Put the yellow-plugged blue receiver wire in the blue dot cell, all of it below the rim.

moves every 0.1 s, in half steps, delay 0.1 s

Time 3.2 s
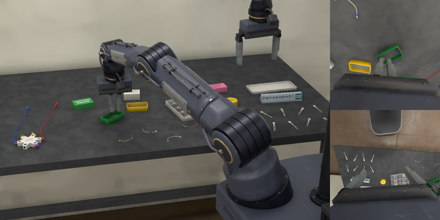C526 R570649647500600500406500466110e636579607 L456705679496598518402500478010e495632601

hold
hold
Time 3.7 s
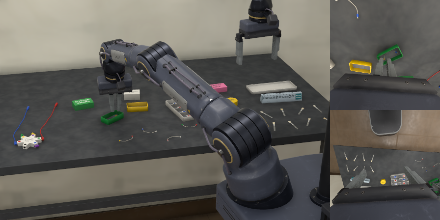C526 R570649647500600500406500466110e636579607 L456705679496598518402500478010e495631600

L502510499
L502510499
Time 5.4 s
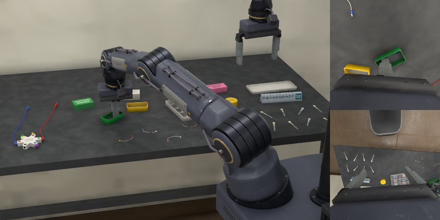C526 R570649647500600500406500466110e636579607 L456711680496598518402500478000e494636602

hold
hold
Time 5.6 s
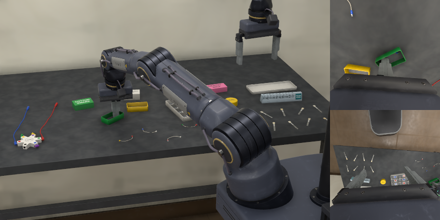C526 R570649647500600500406500466110e636579607 L456711680496598518402500478000e494636602

L502492499
L502482499
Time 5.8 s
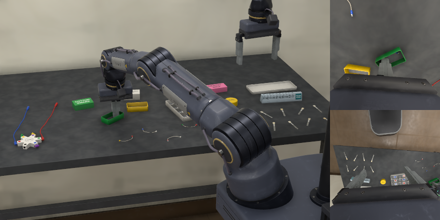C526 R570649647500600500406500466110e636579607 L456711680496598517402500478000e494636602

L502466499
L501458497
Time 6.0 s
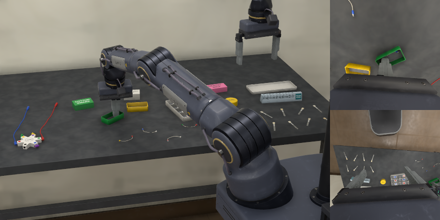C526 R570649647500600500406500466110e636579607 L456709680496598517402500478000e495635602

L503460497
L502468499
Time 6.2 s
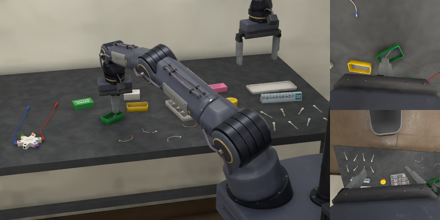C526 R570649647500600500406500466110e636579607 L456705680496598517402500478000e495634601

L504482499
hold
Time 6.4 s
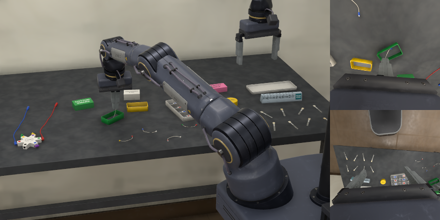C526 R570649647500600500406500466110e636579607 L456702680496598518402500478000e495632601

L501498497
hold
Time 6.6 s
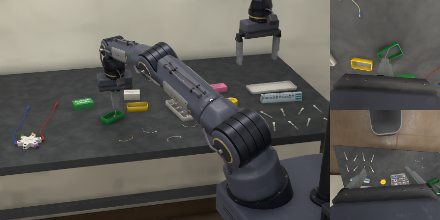C526 R570649647500600500406500466110e636579607 L456702680496598517402500478000e495632601

hold
hold
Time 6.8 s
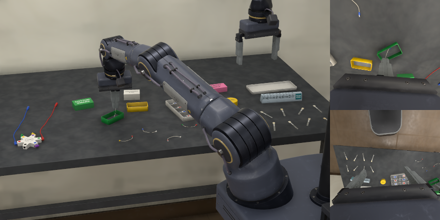C526 R570649647500600500406500466110e636579607 L456702680496598517402500478000e495632601

hold
hold
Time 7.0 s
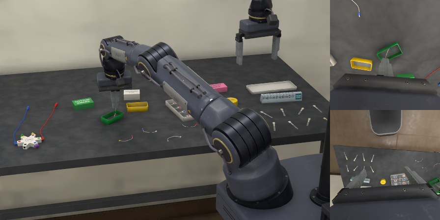C526 R570649647500600500406500466110e636579607 L456702680496598517402500478000e495632601

L506484498500508500500
L511470500500516500500
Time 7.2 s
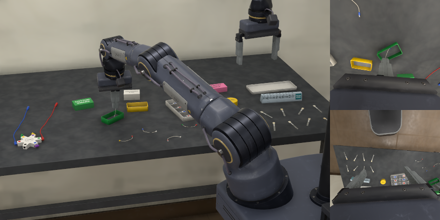C526 R570649647500600500406500466110e636579607 L456702680496598517402500479000e495632601

L533456502500520500500
L559454507500520500500
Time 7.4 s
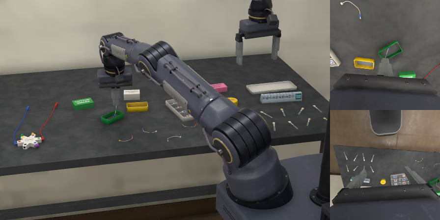C526 R570649647500600500406500466110e636579607 L458697680498598518401500487000e496629601

L586462511500520500500
L600478514500520500500
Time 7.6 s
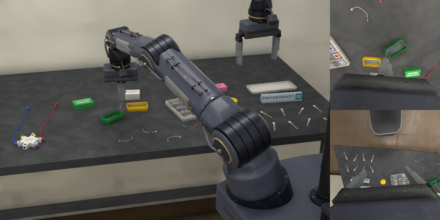C526 R570649647500600500406500466110e636579607 L467693682499598518400500494000e498623600

L609488514500520500500
L609494514500520500500
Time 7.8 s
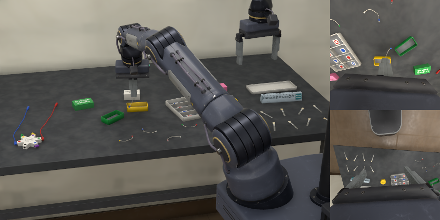C526 R570649647500600500406500466110e636579607 L475692683500598518400500500000e500621600

L607500515500520500500
L607504515500520500500
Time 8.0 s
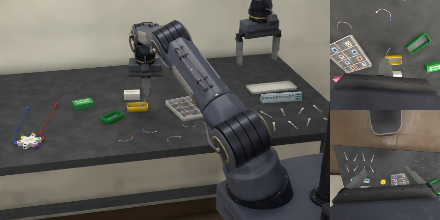C526 R570649647500600500406500466110e636579607 L486692685501598518400500507000e504617600

L605508514500520500500
L598510513500518500500
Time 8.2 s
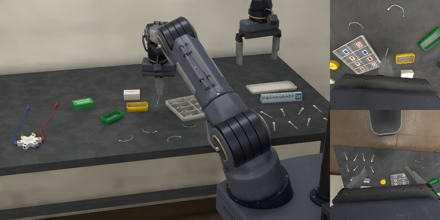C526 R570649647500600500406500466110e636579607 L497693686502598518401500514000e508614601

L586514511499520498500
L573516510499520498500
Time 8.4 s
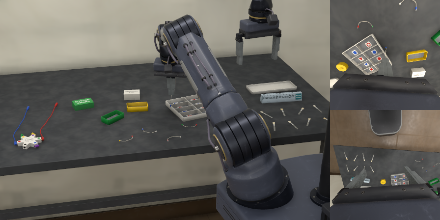C526 R570649647500600500406500466110e636579607 L509695688504598517403500523000e513614603

L550516506500516500500
L531512503500512500500
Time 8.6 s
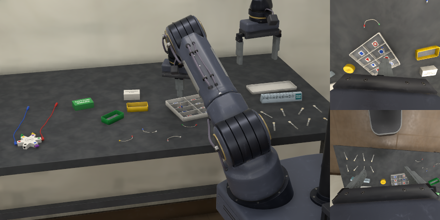C526 R570649647500600500406500466110e636579607 L514696689505598516404500528000e514614604

L511508500500506500500
hold
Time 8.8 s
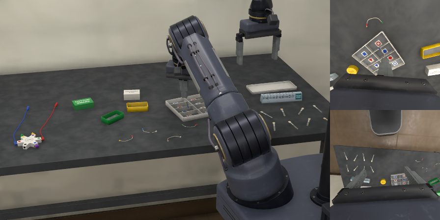C526 R570649647500600500406500466110e636579607 L516697689506599516405500532000e516615605

hold
hold
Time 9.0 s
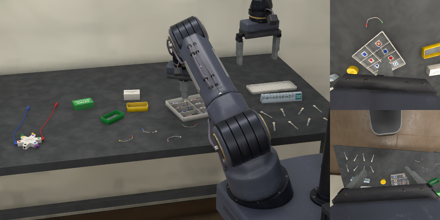C526 R570649647500600500406500466110e636579607 L517698689506599516405500532000e516615605

hold
hold
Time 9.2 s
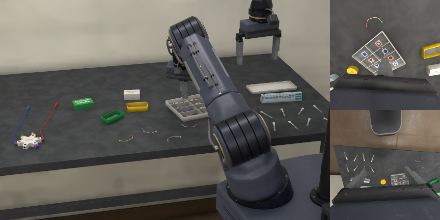C526 R570649647500600500406500466110e636579607 L516698689506599516405500532000e516615605

L501498497
hold
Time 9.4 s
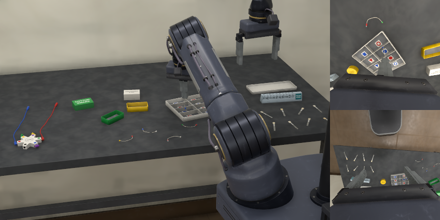C526 R570649647500600500406500466110e636579607 L516698689506599516405500532000e516615605

hold
hold
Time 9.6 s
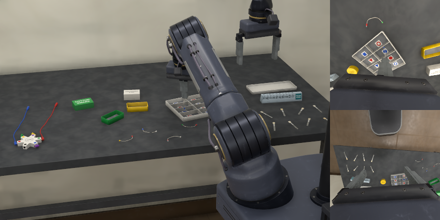C526 R570649647500600500406500466110e636579607 L517698689506599516405500532000e516615605

hold
hold
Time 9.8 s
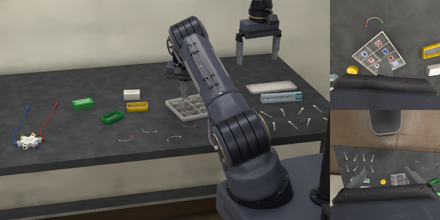C526 R570649647500600500406500466110e636579607 L517698689506599516405500532000e516615605

hold
hold
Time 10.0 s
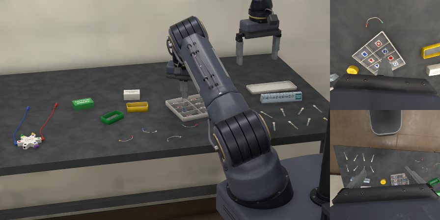C526 R570649647500600500406500466110e636579607 L517698689506599516405500532000e516615605

hold
hold
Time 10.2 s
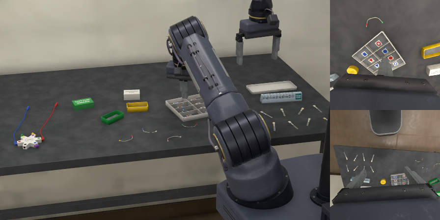C526 R570649647500600500406500466110e636579607 L517698689506599516405500532000e516615605

L496500500
L488502503
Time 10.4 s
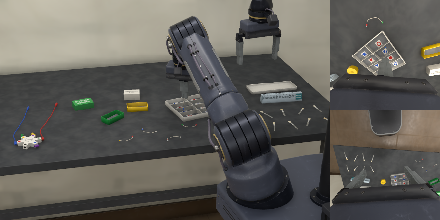C526 R570649647500600500406500466110e636579607 L516698689506599516405500532000e516615605

L483508505
L483512507
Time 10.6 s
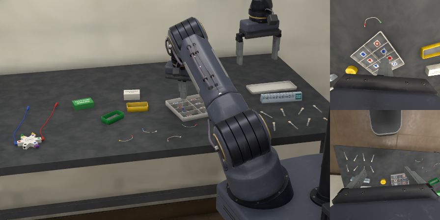C526 R570649647500600500406500466110e636579607 L515698690506598516405500532000e515616605

L487516505
L493516503
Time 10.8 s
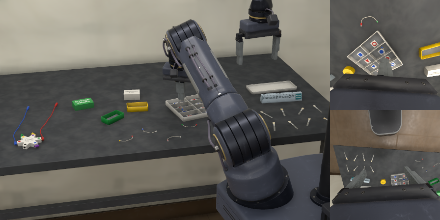C526 R570649647500600500406500466110e636579607 L513700691506599516405500532000e515618606

L497512499
L503510497
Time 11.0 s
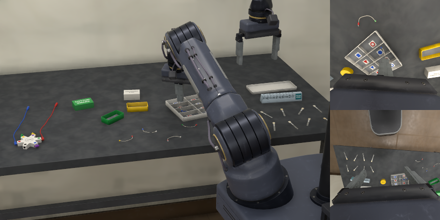C526 R570649647500600500406500466110e636579607 L512702691506599516405500532000e514620607

L513508495
L521506494
